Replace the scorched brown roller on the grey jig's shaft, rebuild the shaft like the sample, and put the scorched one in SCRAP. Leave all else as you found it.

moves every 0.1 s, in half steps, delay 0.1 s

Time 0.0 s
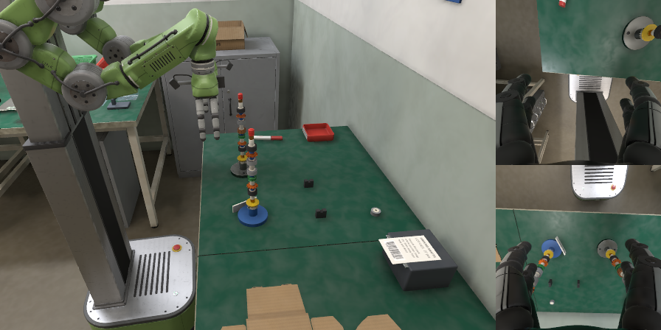C533 R470604464500600500485500599126t518426647i518574647m482574647r482426647e400569447 L463618540500600500515500401126t518574647i518426647m482426647r482574647e388574546

R498500500 L498500500
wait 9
B498503494
B493510480
B488519462
B483527448
B481531441
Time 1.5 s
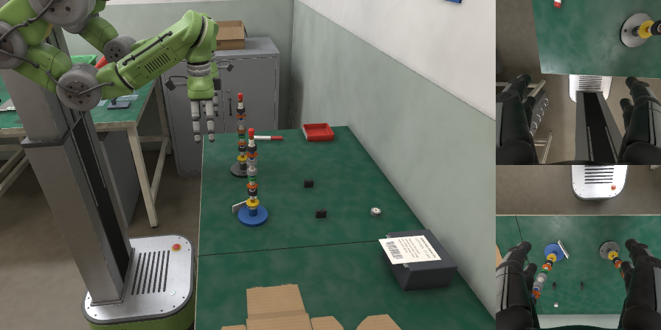C533 R466605461500600500491500600126t518426647i518574647m482574647r482426647e394569449 L463618538499600500509500400126t518574647i518426647m482426647r482574647e388574549

B481531442
B484527449
B488519463
B495509482
hold
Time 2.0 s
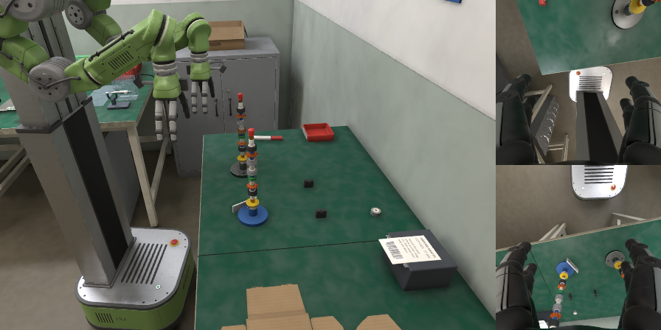C533 R446603461501600499510501600126t518426647i518574647m482574647r482426647e375569460 L457618536500600500490500400126t518574647i518426647m482426647r482574647e388574559

hold
hold
hold
hold
hold
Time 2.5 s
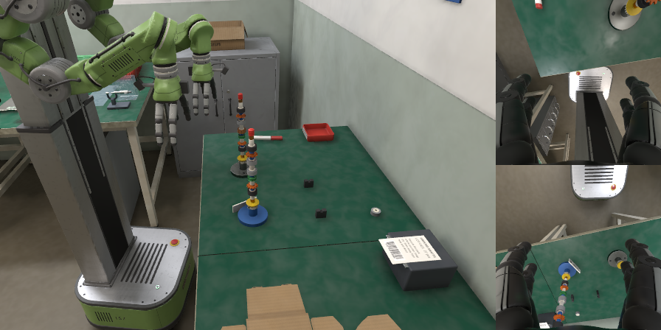C533 R447604459500600500511500599126t518426647i518574647m482574647r482426647e375569461 L459618534500600500489500401126t518574647i518426647m482426647r482574647e388574559

hold
hold
hold
hold
R498504501 L498504501
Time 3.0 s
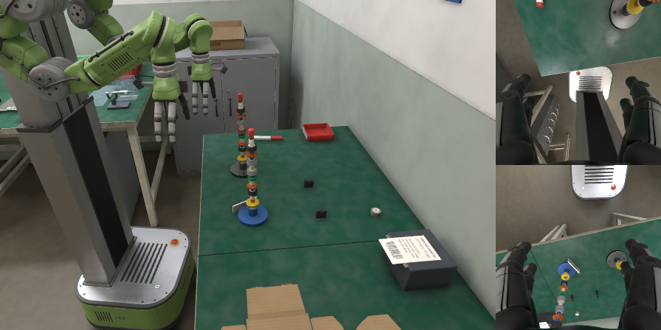C533 R446604460500600500511500599126t518426647i518574647m482574647r482426647e374569461 L459618535500600500489500401126t518574647i518426647m482426647r482574647e388574559

R496514502e500516500 L498514501e500516500
R498526501e500528500 L498528501e500530500
R500538500e500540500 L498540501e500538500
R500548500e500548500 L498548501e498544501
R498552501e500552500 L498552501e498548501
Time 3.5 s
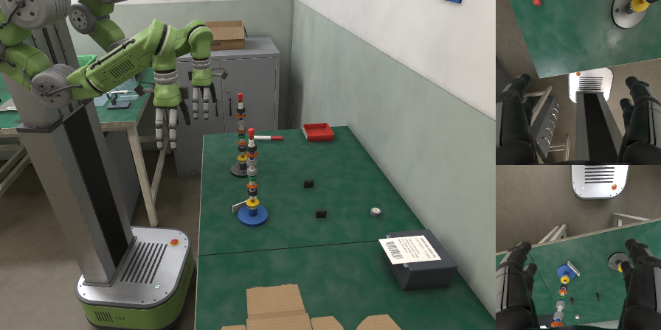C533 R446609460500600500511500599126t518426647i518574647m482574647r482426647e374575461 L459622535500600500489500401126t518574647i518426647m482426647r482574647e388579559

R498546501e500546500 L500544500e500546500
R498544501e500544500 L500542500e500544500
R498542501e500542500 L498542501e500544500
R499540498e500542500 L498542501e500544500
R499540498e500542500 L498540501e500542500
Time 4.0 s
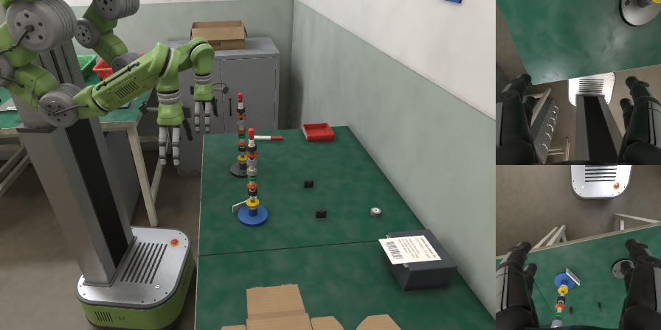C533 R446623460500600500510500599126t518426647i518574647m482574647r482426647e374588461 L459637535500600500489500401126t518574647i518426647m482426647r482574647e388592560

R498540501e500542500 L498540501e500542500
R498542501e500542500 L500540500e500542500
R498542501e500542500 L500542500e500542500
R498540501e500542500 L497542499e500542500
R498540501e500540500 L497540499e500542500
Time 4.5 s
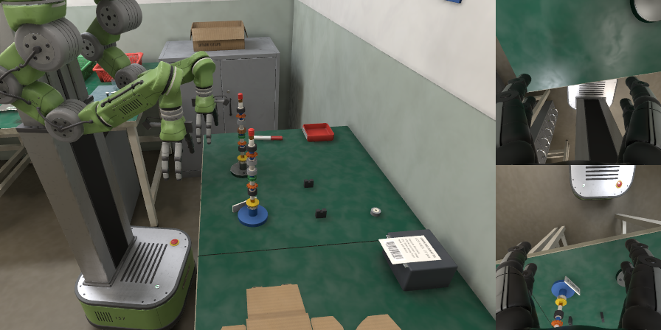C533 R446633460500600500510500599126t518426647i518574647m482574647r482426647e374599461 L459647535500600500489500401126t518574647i518426647m482426647r482574647e388604559

R500538500e500538500 L498536501e500540500
R500528500e503532501 L500528500e503534501
R498516501e503520501 L498516501e503522501
R498506501e500506500 Le500508500
R497500499
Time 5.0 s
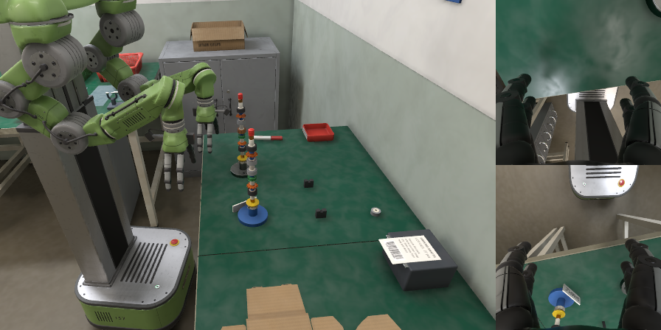C533 R446643460500600500510500599126t518426647i518574647m482574647r482426647e375608461 L459657535500600500490500401126t518574647i518426647m482426647r482574647e388613559

Re500500500 Le503500501
hold
hold
R509494511500498491500 L503488492498500490500t500495500i500505500m500505500r500495500
R520488522501494482500 L506476484496502480500t500489500i500511500m500511500r500489500
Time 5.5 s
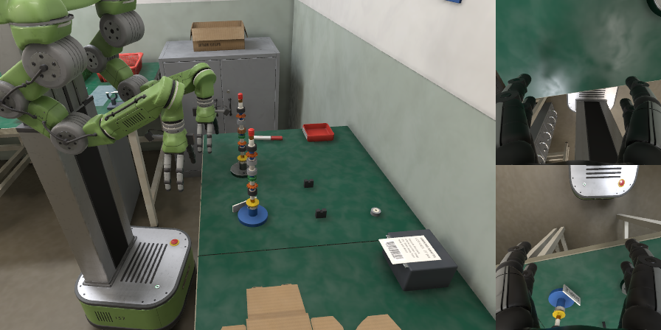C533 R446643460500600500510500599126t518426647i518574647m482574647r482426647e374608461 L459657535500600500489500401126t518574647i518426647m482426647r482574647e388613559

R530482533502492475500 L505468482494504472500t500489500i500512500m500512500r500488500
R536478539503492471500 L505468482495504467500t500491500i500511500m500511500r500489500
R538472542503492466500e506536498 L505470482494502466500t500493500i500511500m500511500r500489500e481510511
R538468542503490466500 L505472482494502466500t500495500i500511500m500511500r500489500
R536462543503490466500 L502474484493504464500t500495500i500511500m500511500r500489500
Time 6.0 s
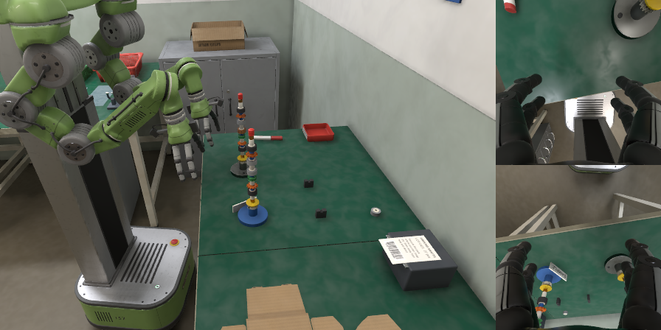C533 R456638468523597502504497600126t518426647i518574647m482574647r482426647e376617460 L461649530525597495487498401101t518559647i518443647m482443647r482557647e381617563

R534456542503490466500 L501474487493504464500t500494500i500511500m500511500r500489500
R529454542503492466500 L501476487494504466500t500492500i500511500m500511500r500489500
R525450542504492468500 L503476486494504466500t500491500i500512500m500512500r500488500
R521446539504490468500 L503478486494502466500t500491500i500512500m500512500r500488500
R518444536503490466500 L501480487494502466500t500491500i500505500m500505500r500495500
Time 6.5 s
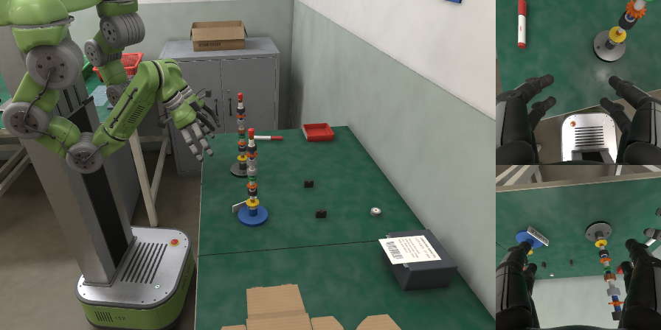C533 R465626480552585506494496600126t518426647i518574647m482574647r482426647e379625461 L463642526554583488483497402073t518548647i518460647m482460647r482540647e370622571

R511440536503490466500 L501480487496504465500t500492500i500505500m500505500r500495500
R508436534503490466500t500503500i500498500m500498500r500502500 L501480487496504465500t500490500
R505434531503490466500t500508500i500492500m500492500r500508500 L501478487493504464500t500497500i500507499m500507499r500493499
R501438528504490468500t500512500i500488500m500488500r500512500 L503478486493504464500t500487497i500522494m500522494r500478494
R499446522501492473500t500510500i500489500m500489500r500511500e495504498 L503480486494504466500t500496500i500501500m500501500r500499500
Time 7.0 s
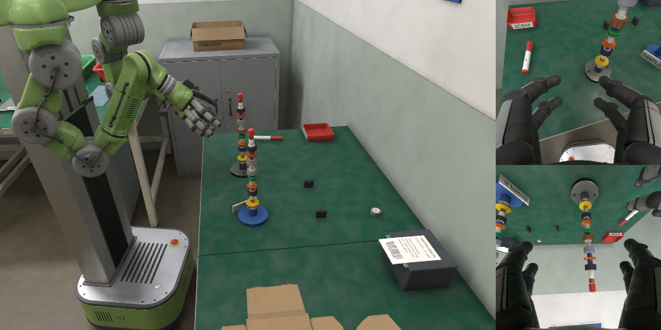C533 R469610489573568513485498599126t518428647i518572647m482572647r482428647e380628461 L464636523576563483480498402052t518535647i518468647m482468647r482532647e364623584

R498460516502494480500t500508500i500489500m500489500r500511500 L504478485494502466500t500498500i500494501m500494501r500506501
R500478509502498488500t500505500i500489500m500489500r500511500 L505476482494502466500
Rt500505500i500489500m500489500r500511500 L506476480494504466500
Rt500506500i500489500m500489500r500511500 L507476482495504469500
Rt500507500i500489496m500489496r500511496 L506478484496502476500
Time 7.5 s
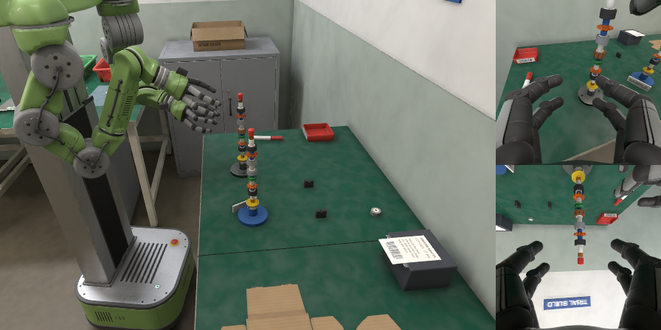C533 R470599494583553517480500598092t518444647i518552647m482552647r482448647e380629461 L466628518592532477476499403045t518531646i518470646m482470646r482530646e365624594

Rt500508500i500489491m500489491r500511491 L504486489498502486500
Rt500509499i500488485m500488485r500512485 L500496496
Rt500509496i500491488m500491488r500509488
Rt500509491i500497493m500497493r500503493
Rt500509488i500498497m500498497r500502497
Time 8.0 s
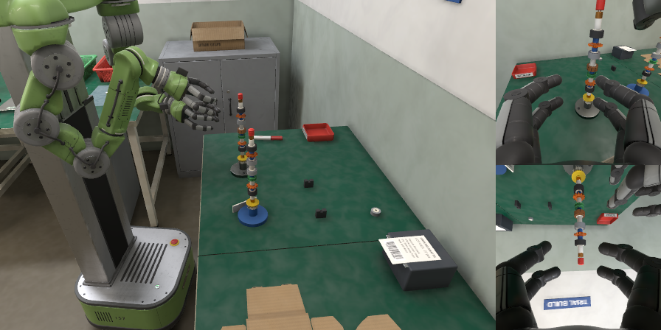C533 R470599493583553517480500598063t518455646i518534635m482534635r482466635e380629461 L467625515595521475474500403046t518531646i518469646m482469646r482531646e367625595

Rt500509490i500500499m500500499r500500499
Rt500510499i500491497m500491497r500509497
Rt500497503i500499500m500499500r500501500
Rt500499498i500499500m500499500r500501500 L500500500t500499500i500501500m500501500r500499500
R508496503501502493500t500506494i500496501m500496501r500503501 L505512496502500504500t500495500i500505500m500505500r500495500
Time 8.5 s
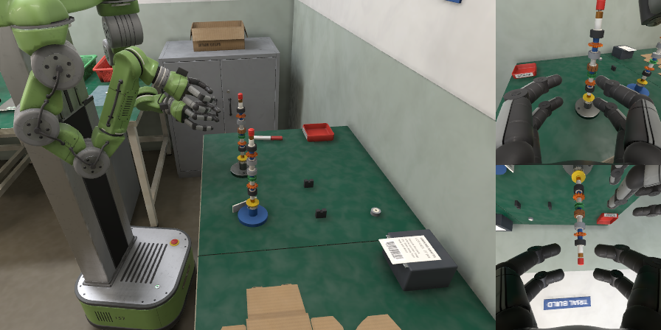C533 R470599493583553517480500598042t518469637i518527629m482527629r482473629e380629461 L467625515595521475474500403046t518531646i518469646m482469646r482531646e367625595

R518494507501506487500t500511495i500496501m500496501 L510530489502502510500
R524494509502510480500t500509497i500495500m500495500r500505500 L517546484504504520500t500495500i500505500m500505500r500495500
R526492510504512474500t500504499i500496500m500496500r500505500 L522556480508508529500t500495500i500504500m500504500r500496500
R526492510505512472500 L524558479511510535500i500504500m500504500r500496500
R524492509503514471500t500501500 L524558479511510535500t500495498i500508498m500508498r500492498
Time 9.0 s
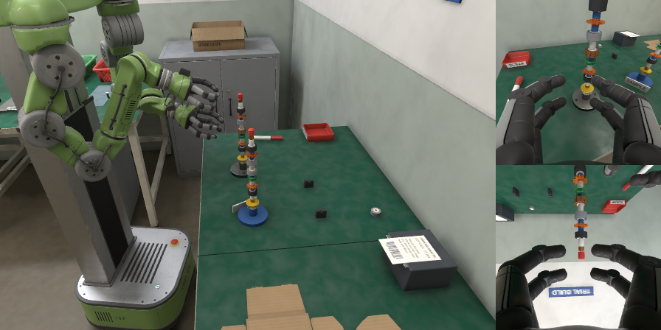C533 R475598495590541512486501599030t518478630i518523631m482523631r482477630e379633461 L470634512590534473471500404033t518524646i518475646m482475646r482525646e366627588

R524492511503514471500t500499499i500496499m500496499r500503499 L525560476511508535500t500499500i500501500m500501500r500499500
R527492512504512470500t500498500i500499500m500499500r500500501 L528562475510508533500t500497499i500504499m500504499r500496499
R542492512503508477500t500501499i500497499m500497499r500503499 L540554472508508525500t500491497i500513496m500513496r500487496
R557492515501506487500t500502501i500501501m500501501r500499501 L551542471504504514500t500500501i500501500m500501500r500499500
R555494511 L551524476t500504502i500495502m500495502r500505502
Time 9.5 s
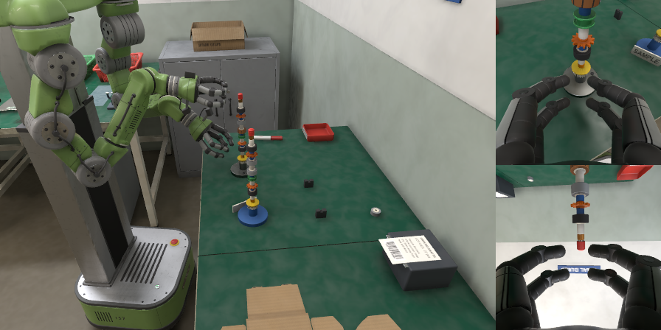C533 R484595498599517502498500600027t518477630i518520630m482520630r482480630e379637461 L478651505574561472464500407019t518517645i518483645m482483645r482517645e375631572

R541496504501500497500 L543510484501500502500i500492503m500492503r500508503
R526498500i500501500m500501500r500499500 L530500489
R514498498 L516496491
R506498499 L507498495
hold
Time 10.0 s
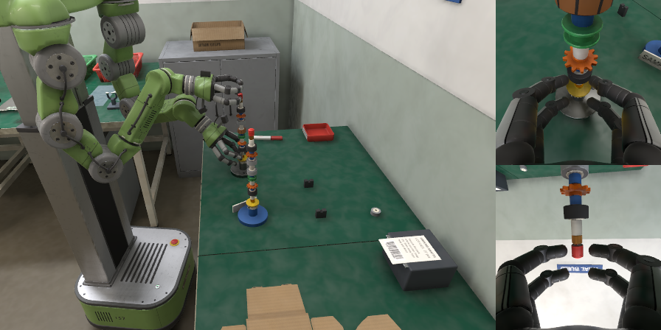C533 R494594499599514501499500600026t518479631i518521631m482521631r482479631e386637466 L488655501572563472464500407026t518521647i518479647m482479647r482521647e384633564

hold
L498498501
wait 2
R496498500
L496498500
R496498500
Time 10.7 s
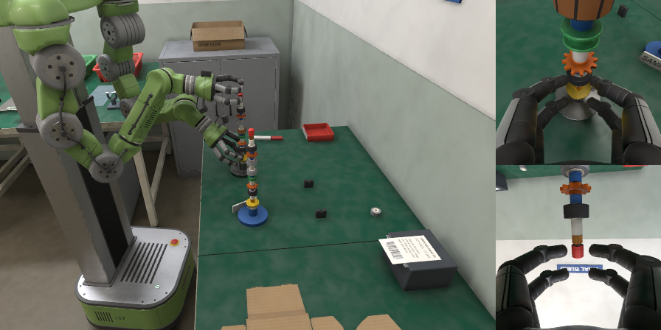C533 R495594499599514501499500600026t518479631i518521631m482521631r482479631e386637466 L489655501572563472464500407027t518521647i518479647m482479647r482521647e384633563

hold
hold
R499502498t500502500i500498500m500498500r500502500 L498498501
R499504498t500505500i500495500m500495500r500505500 L496498502
Ri500495500m500495500r500505500
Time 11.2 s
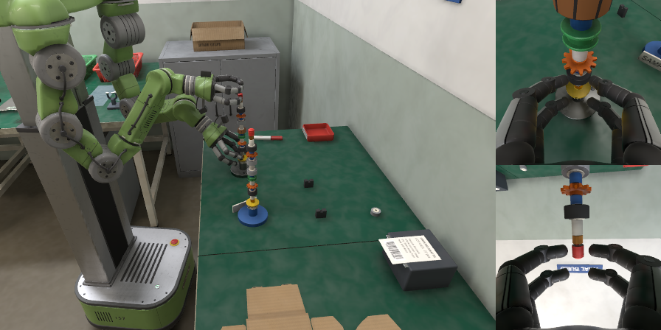C533 R495594499599514501499500600024t518480631i518520631m482520631r482480631e386637466 L489655501573563472464500407027t518521647i518479647m482479647r482521647e384633563

R498500501t500504500i500495500m500495500r500505500
Rt500503500i500495500m500495500r500505500 Lt500497500i500503500m500503500r500497500
Ri500495500m500495500r500505500 Lt500497499i500504499m500504499r500496499
Rt500503500i500495500m500495500r500505500 Lt500487495i500518493m500518493r500482493
Rt500498500i500500499m500495500r500505500 Lt500499500i500501500m500501500r500499500
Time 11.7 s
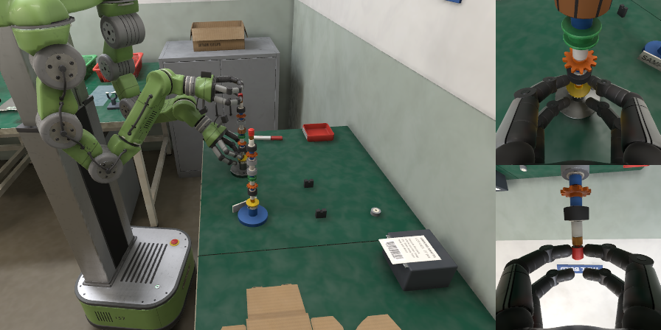C533 R495595499599514501499500600012t518486631i518514631m482513631r482487631e386637465 L488655501573563472464500407022t518519646i518481646m482481646r482519646e383633564

Rt500498499i500501499m500495500r500505500 Lt500492498i500511496m500511496r500489496
Rm500495500r500505500 Lt500491497i500513495m500511496r500489496
Rt500502499i500499499m500499499r500501499 Lt500493498i500510497m500509497r500491497
Rt500509497i500489495m500491494r500509494 Lt500499500i500501500m500497502r500503502
Rt500503500i500498500m500497500r500503500 Lt500500501i500499501m500495503r500505503
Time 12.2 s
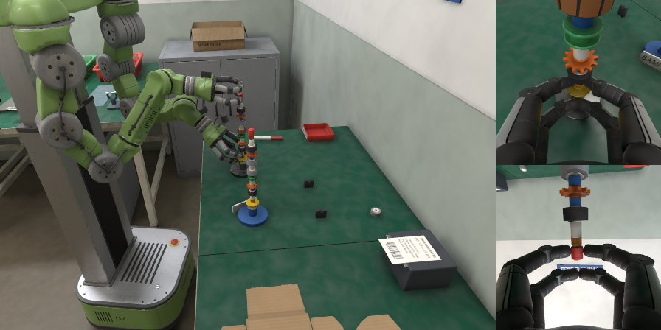C533 R495595499599514501499500600012t518485630i518513630m482507630r482493630e386637465 L489655501573563472464500407008t518513645i518489644m482493642r482506642e383633564

Rt500504498i500495497m500495497r500505497 L498500501t500501501i500499501m500494503r500506503
Rt500510493i500486491m500486490r500514490 L500502500i500499501m500495502r500505502
Rt500516488i500477483m500477481r500523481 L500504500t500499500i500500501m500498501r500502501
Rt500516489i500477483m500477481r500523481 L497504499t500499500
Rt500517489i500476483m500475481r500525481 L497504499r500501500
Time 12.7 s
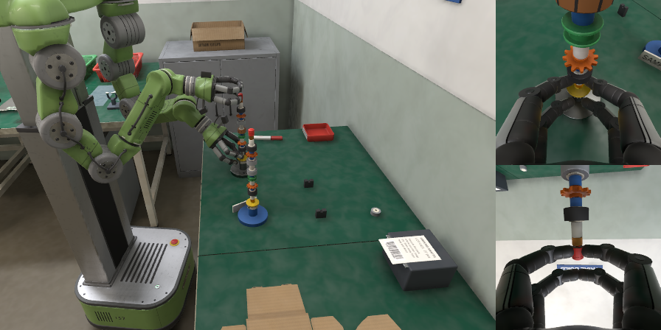C533 R495595499599514501499500600008t518488629i518512629m482506629r482494629e386637465 L489655501573563472464500407011t518514646i518487646m482487646r482513646e383633564

L498504501
Ri500475483
Rt500516489 Lm500499500
Li500499500
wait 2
L497508499
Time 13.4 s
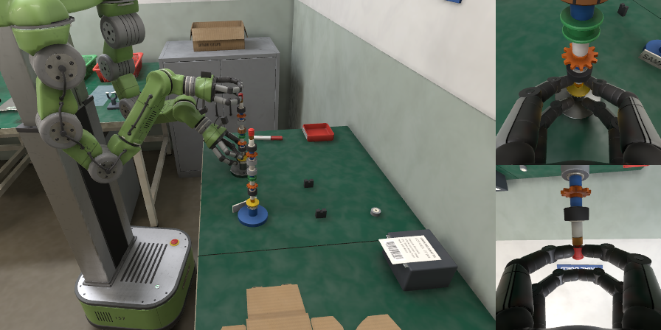C533 R495595499599514501499500600007t518488630i518512630m482505629r482495629e386637465 L489656501573563472464500407011t519513646i518486646m482486646r482513646e383633564

L497514499
L498516501
R500494500 L498518501
R500490500 L498520501
R499484498
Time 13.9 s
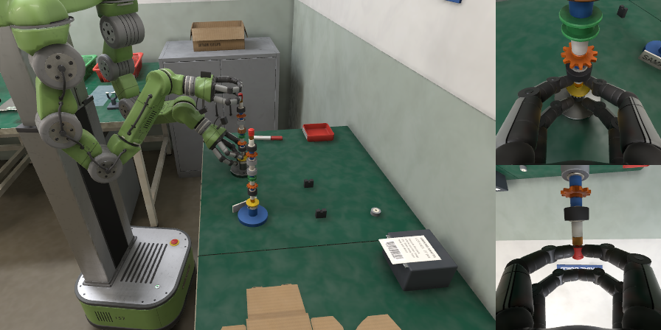C533 R494594499599514501499500600007t518488630i518512630m482505629r482495629e386637465 L489656501574561471464500407011t519513646i518486646m482486646r482513646e383633564

R500484500
R502484499
R502486499 L498520501
R502484499
R502484499 L496516502
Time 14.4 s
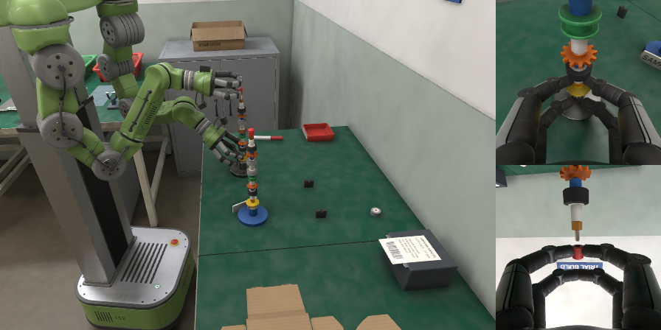C533 R494590499599514501499500600007t518488630i518512630m482505629r482495629e388636467 L489656501574561471464500407011t519513646i518486645m482486646r482513646e383634564

R502486499 L498510501t499501501i500500501r500500501
R500488500 L498502501t499502501i500499501m500498501r500502501
R500490500 L497494499t499505501i500496501m500496501r500504501
R499492498 L497494499t500507500i500494500m500494500r500506500
R497496499 Li500494500m500495500
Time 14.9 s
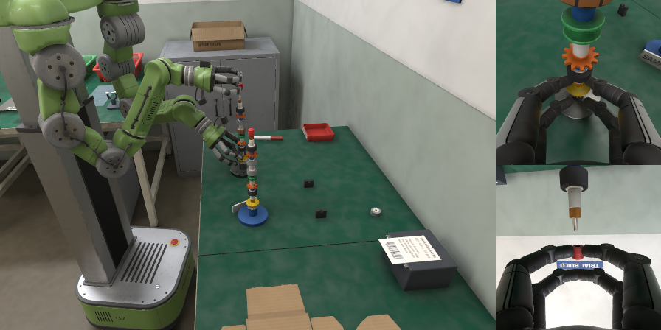C533 R495587499599514501499500600007t518488630i518512630m482505629r482495629e390635469 L488655501573563472464500407016t518516647i518484646m482484647r482516647e383633564

Li500497500
L498498501
R497500497 L496498502t500503500i500497500m500497500r500503500
R496508486501502502500 L483498505m500497500r500503500
R494518470500504504500 L466498512t500501500i500499500m500501500r500499500
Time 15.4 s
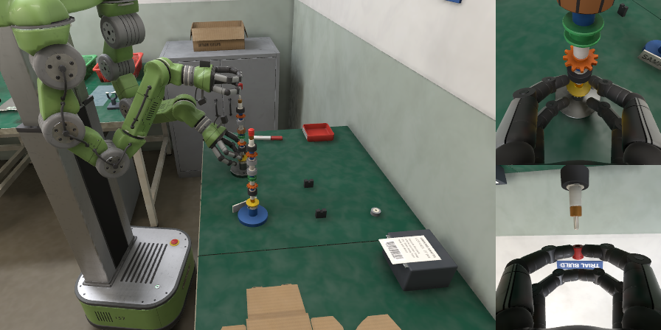C533 R495586499599514501499500600007t518488630i518512630m482505629r482495629e390635469 L488655501573563472464500407025t519521646i518480646m482480646r482520646e383633564

R489532444501506508500 L445490519499500498500t500494499i500507498m500508498r500492498
R485544424503508512500 L433478522498498496500t500498500i500501500m500502500r500498500
R483550416502510514500 L443454518499494492500t500496499i500506499m500506498r500494498
R485552415503512516500 L463430510497492488500t500501501i500499501m500498501r500502501
R487552414503514518500 L483412501496492486500
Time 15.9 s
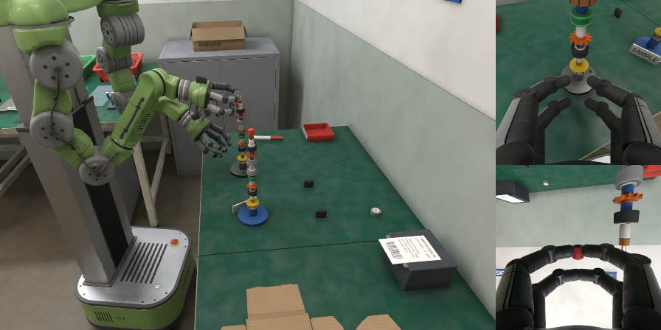C533 R491598481597524495506498600007t518488630i518512630m482505629r482495630e382637462 L474648506576559473466501406020t519518646i518483645m482484645r482516645e374630574

R488552416502516521500 L498404494495490485500
R488552416503516523500 L505402491495488485500
R488552416503516523500 L507400491495488485500m500499500
R487552414503516523500 L507400491497490484500
R487550414503518523500 L509400490497490484500
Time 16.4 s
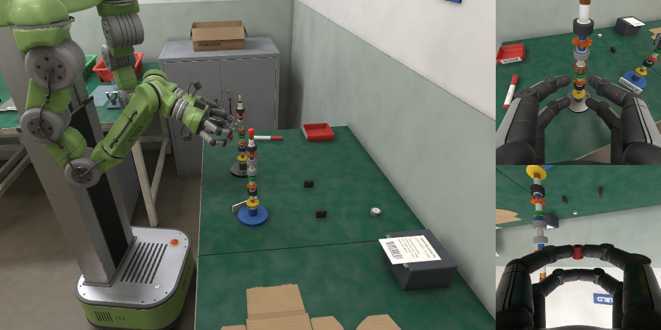C533 R488613458589542484519497598007t518488630i518512630m482505629r482495630e374636460 L474622505585547478475500403023t519520647i518481646m482481646r482519646e379628573

R487552414503518523500 L515402489496490486500
R488552416505516522500 L521406489497492488500
R486552417504514520500 L536422489499496492500
R485552415502514519500 L549444487498498496500
R485552415501512517500 L556470489
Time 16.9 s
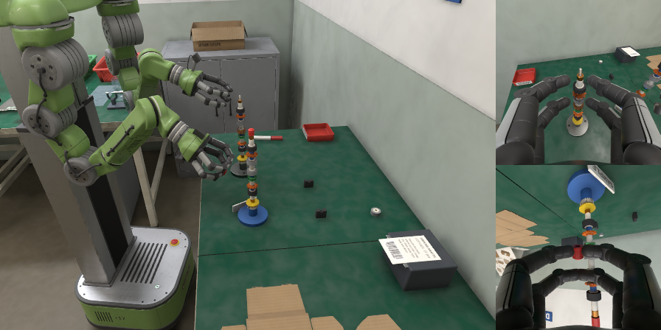C533 R484626437578558476532497595007t518488630i518512630m482505629r482495630e375636461 L480599502591538483481500402023t519520647i518481646m482481646r482519646e389625560

R487550419502510514500 L556492489
R489538439502508510500 L541502493
R491524460501506506500 L523502497
R494508481 L509500500
hold
